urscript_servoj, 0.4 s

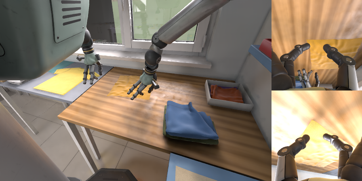R joints 78 52 -123 108 -38 -21 16, 438 -248 45, 15 14 -98, -51 86 4, 31, tips 0 -26 145, 23 103 129, 0 23 147, -23 102 129. L joints 87 19 -115 92 -58 -3 -31, 508 48 126, 2 -11 -99, 97 -24 5, 31, tips 0 25 145, 23 -103 129, 0 -24 146, -23 -103 129. Torso joints 836. Base. Camera -160 -244 482, 81 8 -58, 6 -100 -5
servoj([1.3624, 0.9141, -2.1537, 1.8851, -0.6545, -0.3611, 0.2751]) # right
rq_move(192) # right
set_thumb([0.000, -0.026, 0.145]) # right
set_index([0.023, 0.103, 0.129]) # right
set_middle([0.000, 0.023, 0.147]) # right
set_ring([-0.023, 0.102, 0.129]) # right
servoj([1.5208, 0.3253, -2.0077, 1.6108, -1.0049, -0.0574, -0.5464]) # left
rq_move(192) # left
set_thumb([0.000, 0.025, 0.145]) # left
set_index([0.023, -0.103, 0.129]) # left
set_middle([0.000, -0.024, 0.146]) # left
set_ring([-0.023, -0.103, 0.129]) # left
set_torso([0.836])
set_base([0.000, 0.000, 0.0000])

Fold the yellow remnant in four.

servoj([1.3870, 0.9014, -2.1408, 1.8668, -0.7189, -0.3068, 0.0433]) # right
rq_move(193) # right
set_ring([-0.023, 0.103, 0.129]) # right
servoj([1.4644, 0.2634, -2.0101, 1.5467, -0.9909, -0.0760, -0.5095]) # left
set_thumb([0.000, 0.024, 0.145]) # left
set_index([0.023, -0.102, 0.129]) # left
set_ring([-0.023, -0.102, 0.129]) # left
set_base([0.000, 0.000, -0.0001])
